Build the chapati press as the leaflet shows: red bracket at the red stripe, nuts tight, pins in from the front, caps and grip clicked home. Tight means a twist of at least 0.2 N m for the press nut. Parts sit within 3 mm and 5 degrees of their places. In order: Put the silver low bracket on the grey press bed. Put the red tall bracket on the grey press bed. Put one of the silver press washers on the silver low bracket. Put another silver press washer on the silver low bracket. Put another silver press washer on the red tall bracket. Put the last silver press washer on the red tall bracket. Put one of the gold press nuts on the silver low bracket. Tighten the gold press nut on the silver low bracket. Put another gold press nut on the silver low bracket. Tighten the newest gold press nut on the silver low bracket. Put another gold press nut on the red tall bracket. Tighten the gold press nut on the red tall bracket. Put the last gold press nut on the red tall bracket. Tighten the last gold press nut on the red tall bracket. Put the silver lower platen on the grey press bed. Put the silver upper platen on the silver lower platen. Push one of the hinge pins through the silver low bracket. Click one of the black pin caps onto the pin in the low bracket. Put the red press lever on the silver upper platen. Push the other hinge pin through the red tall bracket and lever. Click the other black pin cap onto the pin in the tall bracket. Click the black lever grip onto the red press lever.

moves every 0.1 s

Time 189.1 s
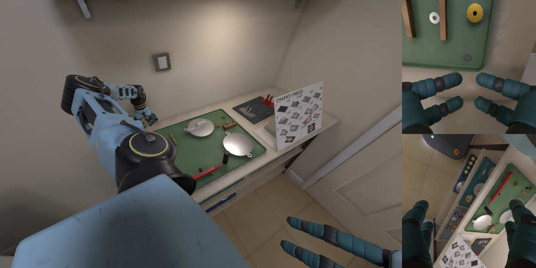C546 R550569250481592534418466546112t519434631i519566631m481566631r481434631e586512160 L420634398500600500416500446016t519516609i519484609m481485609r481515609e424546329 E560546

L500498500
hold
hold
hold
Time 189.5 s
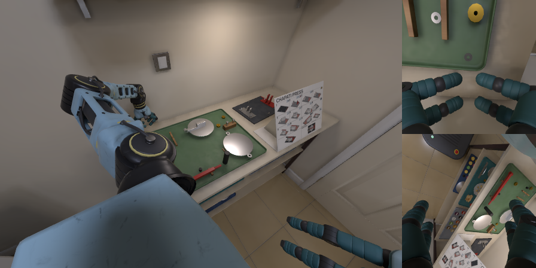C546 R550569250481592534418466546112t519434631i519566631m481566631r481434631e586512159 L420634398500600500416500446015t519516609i519484609m481485609r481515609e425546328 E560546

L501515498
L502532498e507516510
L503544499
L502544499501500500500
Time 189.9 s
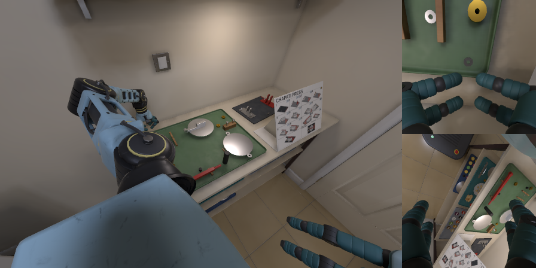C546 R550569250481592534418466546112t519434631i519566631m481566631r481434631e586512160 L421642397500600499416500445015t519516609i519484609m481485609r481515609e427550331 E560546

L501535499
L499524499
L499512499
hold
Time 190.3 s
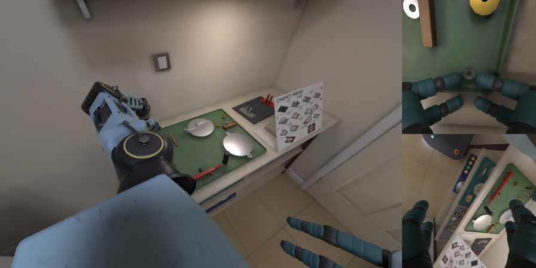C546 R550569250481592534418466546112t519434631i519566631m481566631r481434631e586512159 L421652397500600500416500445015t519516609i519484609m481485609r481515609e430554334 E560546

hold
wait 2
L500500499
hold
L500502499
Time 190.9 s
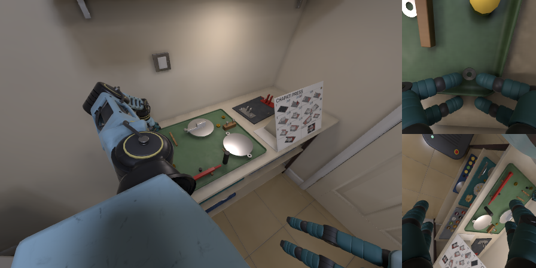C546 R550569250481592534418466546112t519434631i519566631m481566631r481434631e586512159 L421653398500600500416500446015t519516609i519484609m481485609r481515609e431554335 E560546

L499503499
L499504499
L500504499
L500499499
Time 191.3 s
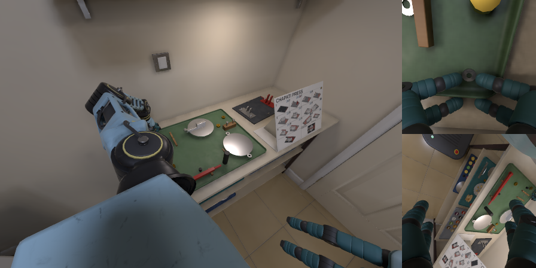C546 R550569250481592534418466546112t519434631i519566631m481566631r481434631e586512160 L421654398500600500416500445015t519515608i519484609m481485609r481515609e432555336 E560546

hold
hold
hold
hold
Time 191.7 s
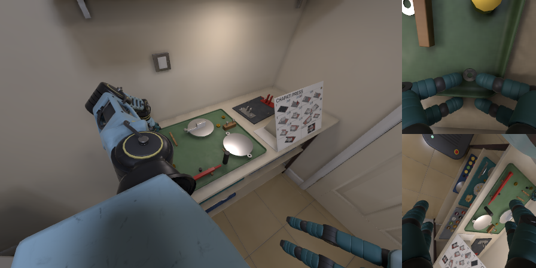C546 R550569250481592534418466546112t519434631i519566631m481566631r481434631e586512159 L421654398500600500416500445015t519515609i519484609m481485609r481515609e432555335 E560546

Lt500501501
Lt500496501i500505500m500505500r500495500
Lt500495500
Lt500495500i500505500m500505500r500495500
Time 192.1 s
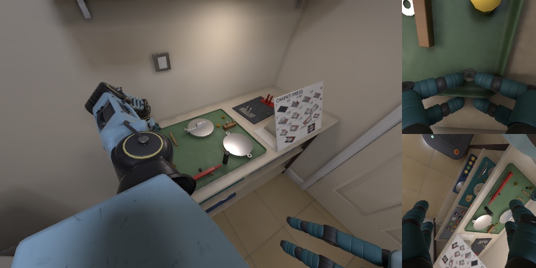C546 R550569250481592534418466546112t519434631i519566631m481566631r481434631e586512159 L421654398500600500416500445010t519513610i519487609m481488609r481513609e432555335 E560546

Lt500494500i500505500m500505500r500495500
Lt500499500i500501500m500505500r500495500
Lt500500499i500500499m500505500r500495500
Lt500498498i500503498m500501499r500499499
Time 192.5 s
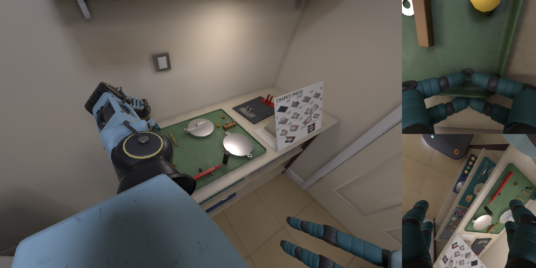C546 R550569250481592534418466546112t519434631i519566631m481566631r481434631e586512159 L421654398500600500416500446007t519511610i519488610m481493609r481507609e432555335 E560546

Lt500496498i500505497m500502498r500498498
Lt500495498i500506497m500502497r500498497
L500500498
Lt500496497i500506496
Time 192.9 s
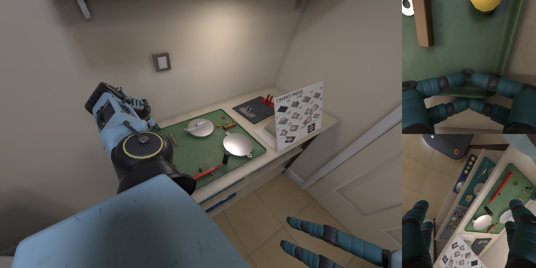C546 R550569250481592534418466546112t519434631i519566631m481566631r481434631e586512159 L421654398500600500416500445006t519510610i519488610m481493608r481507608e432555335 E560546

hold
L500500499
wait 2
L500496499
L500492499
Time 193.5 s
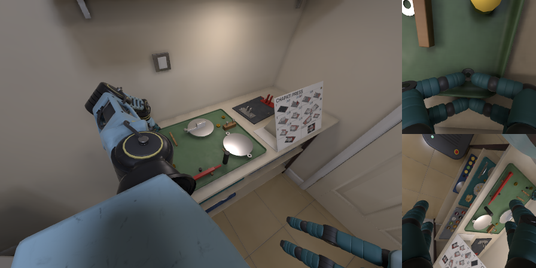C546 R550569250481592534418466546112t519434631i519566631m481566631r481434631e586512159 L421654398500600500416500446006t519510610i519488610m481493608r481507608e432555335 E560546

L500488498
L500484498
L500473498
L503462499500501500500
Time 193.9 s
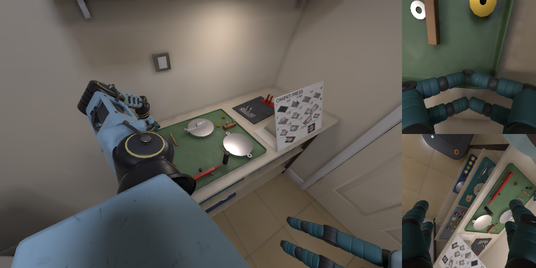C546 R550569250481592534418466546112t519434631i519566631m481566631r481434631e586512159 L421647398500600500416500446006t519510610i519488610m481493608r481507608e429552333 E560546

L512457501500502500500
L526460504500504500500
L543469507499505500500e501492500
L557478510499507500500e507500507
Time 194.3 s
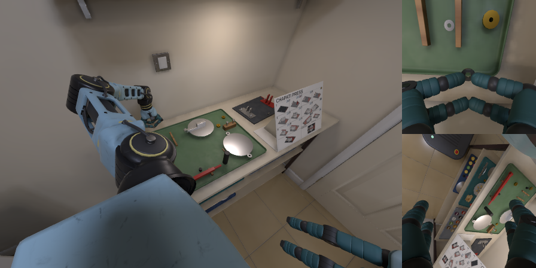C546 R550569250481592534418466546112t519434631i519566631m481566631r481434631e586512160 L430635400500600500414500449006t519510610i519488610m481493608r481507608e426547330 E560546

L565485512499508500500
L568487513500508500500
L568488512500508500500
L568487512500508500500
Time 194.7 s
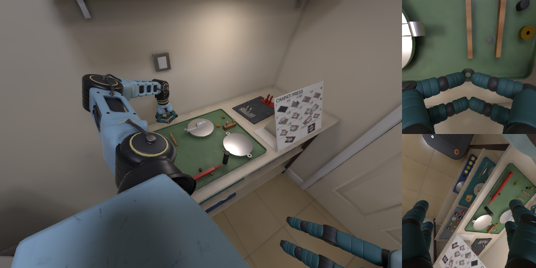C546 R550569250481592534418466546112t519434631i519566631m481566631r481434631e586512159 L452631404499600500409499458006t519510610i519488610m481493608r481507608e431548335 E560546

L568487511500509499500
L568487512500509499500
L568488511500509499500
L564488511500508500500
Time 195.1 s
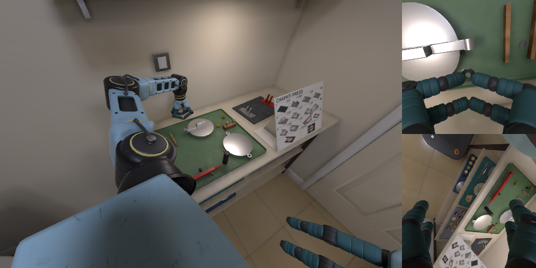C546 R550569250481592534418466546112t519434631i519566631m481566631r481434631e586512159 L475627408500600499406499467006t519510610i519488610m481493608r481507608e440552342 E560546

L546491507
hold
hold
hold
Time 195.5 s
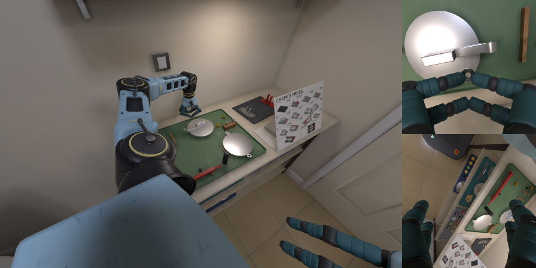C546 R549569250481592534418466546112t519434631i519566631m481566631r481434631e586512159 L484625410499600499405499470006t519510610i519488610m481493608r481507608e447554345 E560546

L499499499501500499500
hold
hold
L500499498
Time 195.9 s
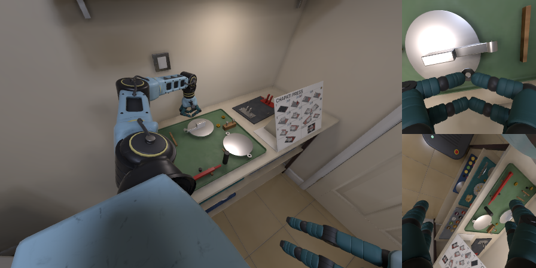C546 R550569250481592534418466546112t519434631i519566631m481566631r481434631e586512159 L484625410500600500405500470006t519510610i519488610m481493608r481507608e447554345 E560546

hold
hold
hold
B501500500
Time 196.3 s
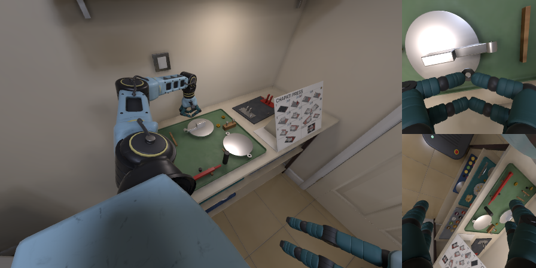C546 R550569250481592534418466546112t519434631i519566631m481566631r481434631e586512159 L484625410500600500405500470006t519510610i519488610m481493608r481507608e447554345 E560546

B504499501
L500499499 B508498502
B513498502
B517497503
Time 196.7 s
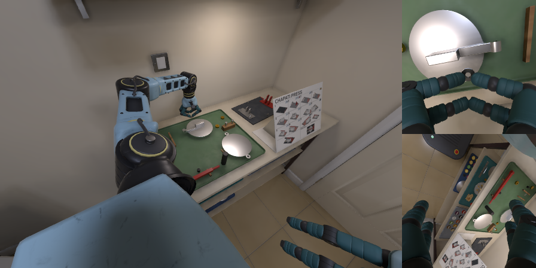C546 R550569250481592534418466546112t519434631i519566631m481566631r481434631e586512159 L484625410500600500405500470006t519510610i519488610m481493608r481507608e447554345 E560546

B522496504
B526495505
B530495505
B534494506
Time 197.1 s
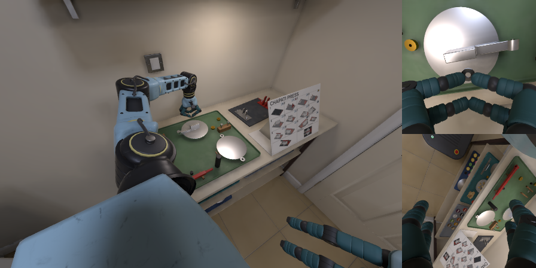C546 R550569250481592534418466546112t519434631i519566631m481566631r481434631e584512159 L484625410500600500405500470006t519510610i519488610m481493608r481507608e446554345 E560546

B538493507
B542492508
B545492508
B548491509
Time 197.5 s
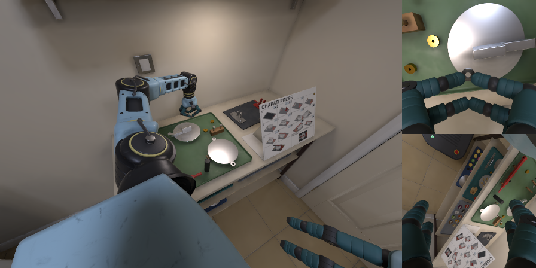C546 R550569250481592534418466546112t519434631i519566631m481566631r481434631e584512158 L484625410500600500405500470006t519510610i519488610m481493608r481507608e445554344 E560546

B551491510
B555490510
B558490510
B560489511
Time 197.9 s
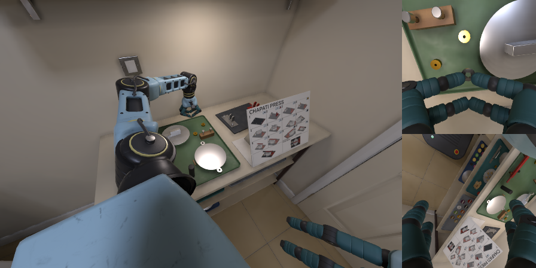C546 R550569250481592534418466546112t519434631i519566631m481566631r481434631e583512158 L484625410500600500405500470006t519510610i519488610m481493608r481507608e445554344 E560546

Lt500497499i500507495 B561489512
B563489512
B565489512
B567488512
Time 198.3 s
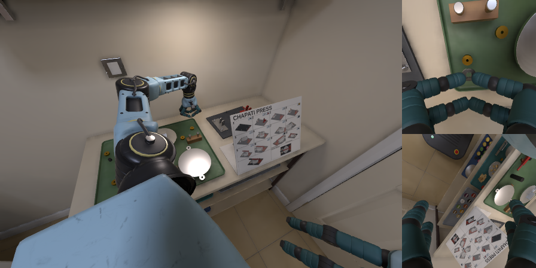C546 R550569250481592534418466546112t519434631i519566631m481566631r481434631e582512158 L484625410500600500405500470006t519511611i519489609m481493608r481507608e444554344 E560546

B568488512
B568488512
B568488513
Lt500495497i500505497 B568487513
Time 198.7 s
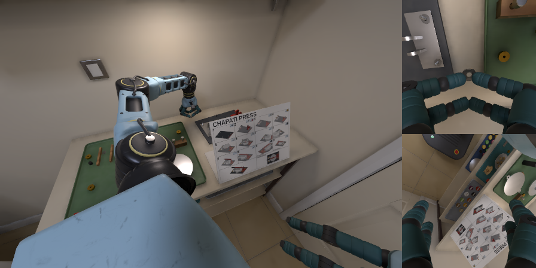C546 R550569250481592534418466546112t519434631i519566631m481566631r481434631e582512158 L484625410500600500405500470006t519511611i519489609m481493608r481507608e444554344 E560546

B569488513
B568488512
B567488512
B566488512
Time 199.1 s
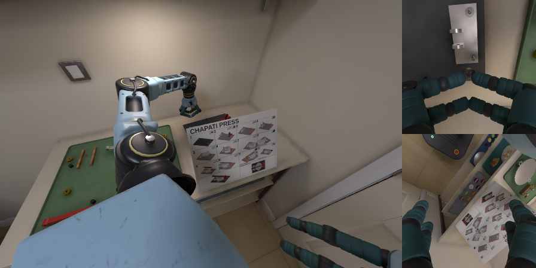C546 R550569250481592534418466546112t519434631i519566631m481566631r481434631e582512158 L484625410500600500405500470006t519510611i519488609m481493608r481507608e444554344 E560546

B565489512
B563489512
B561489511
B559489511
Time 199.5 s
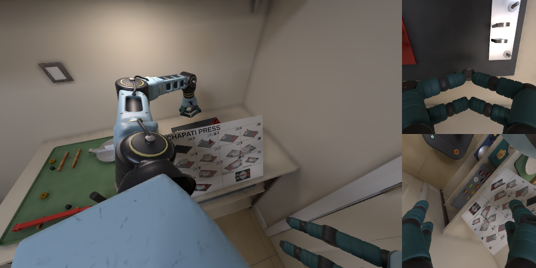C546 R549569250481592534418466546112t519434631i519566631m481566631r481434631e582512158 L484625410500600500405500470006t519510611i519488609m481493608r481507608e444554344 E560546

B556490510
B553490510
B550491509
Lt500495496i500505498 B547492509
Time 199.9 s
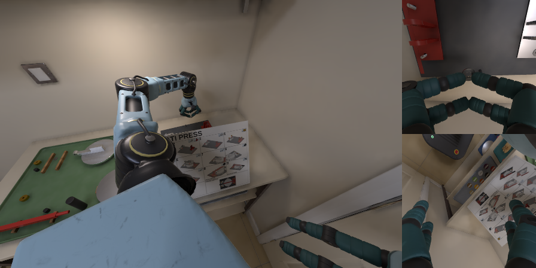C546 R549569250481592534418466546112t519434631i519566631m481566631r481434631e583512158 L483625410500600500405500470006t519510611i519488609m481493608r481507608e444554344 E560546

B544492508
B541492507
B537493507
B533495506
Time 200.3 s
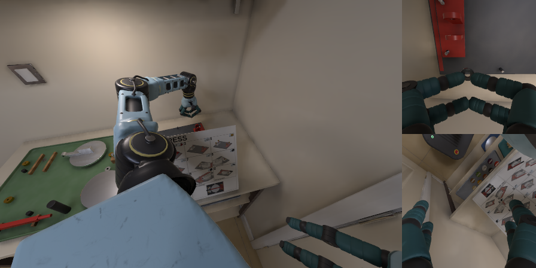C546 R549569250481592534418466546112t519434631i519566631m481566631r481434631e583512158 L483625410500600500405500470006t519509609i519487611m481493608r481507608e445554344 E560546

B528495505
Lt500497498i500507495 B524495504
B520496504
B516497503
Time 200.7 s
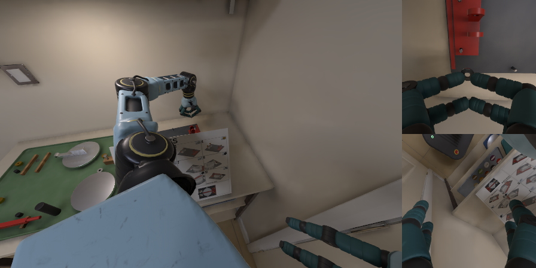C546 R549569250481592534418466546112t519434631i519566631m481566631r481434631e584512159 L483625410500600500405500470006t519509609i519487611m481493608r481507608e445554344 E560546

B511498502
B507499501
hold
hold
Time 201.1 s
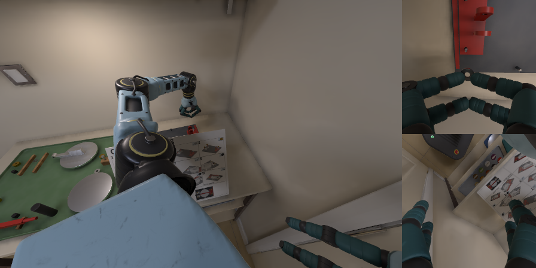C546 R549569250481592534418466546112t519434631i519566631m481566631r481434631e585512159 L483625410500600500405500470006t519509609i519487611m481493608r481507608e446554345 E560546

hold
hold
hold
hold
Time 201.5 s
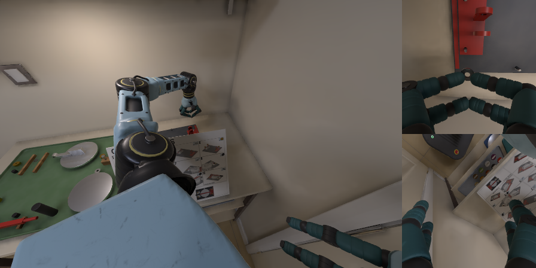C546 R550569250481592534418466546112t519434631i519566631m481566631r481434631e586512159 L484625410500600500405500470006t519509609i519487611m481493608r481507608e447554345 E560546

Lt500498499i500508494
hold
hold
hold
